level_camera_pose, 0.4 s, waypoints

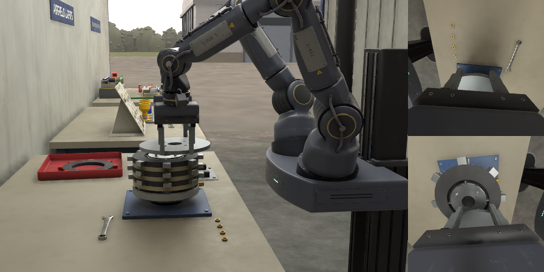R -92 258 1424, 1 100 -8, 99 0 11, 63. L -69 257 1220, 0 100 8, -99 1 -11, 63. Base. Camera 1289, 0 18 98, 100 0 0
R477564606501600492599500511063 L483564555500600508401501489063 B500500500

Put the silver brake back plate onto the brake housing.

R470564624501599488599500511062 L475564579499599512401500489062
